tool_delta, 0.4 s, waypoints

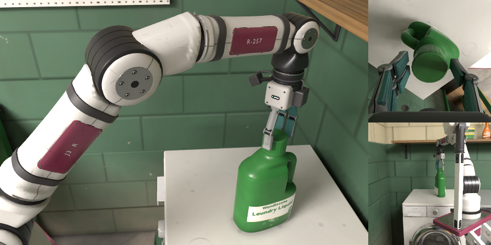R 217 439 625, 0 100 0, -66 0 -75, 69. Camera 1574, 0 54 84, 100 0 0

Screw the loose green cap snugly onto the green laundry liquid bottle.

R500500476500500500496
